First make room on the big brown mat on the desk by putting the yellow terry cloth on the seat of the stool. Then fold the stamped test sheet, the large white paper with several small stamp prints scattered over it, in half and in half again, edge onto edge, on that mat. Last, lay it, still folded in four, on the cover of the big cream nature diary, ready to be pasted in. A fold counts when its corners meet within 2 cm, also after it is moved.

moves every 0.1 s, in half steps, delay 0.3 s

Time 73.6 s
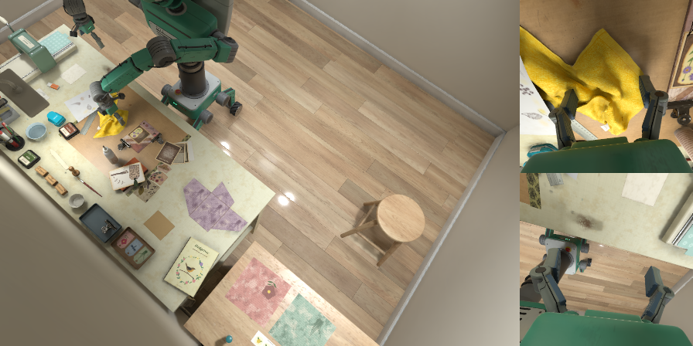C567 R319845567500600500418500557116e296780647 L351880476501600500582499443092e422789507

L503498500501500501490
L503496500501500501490
L503496500499500501490
hold
hold
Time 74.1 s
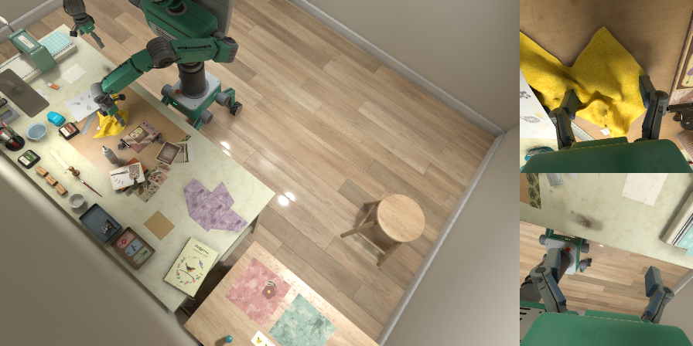C567 R319845567500600500418500557116e296780647 L351881476500600500582500443092e422790507

L504498502500500500490
L504496502500500500490
L501496501500500500490
L501498501500500500490
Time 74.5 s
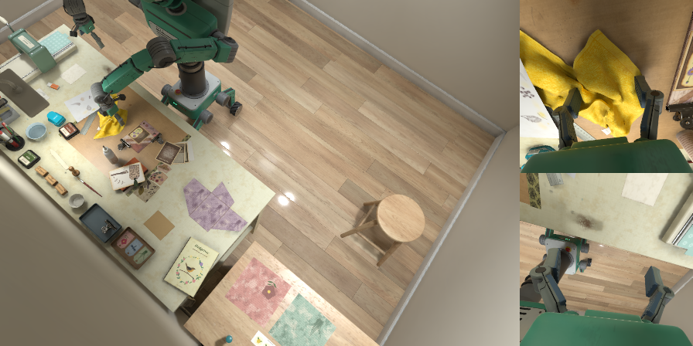C567 R319845567500600500418500557116e296780647 L351881475500600500582500443082e422790507

L503498500500500500490
hold
hold
L503498500500500500490
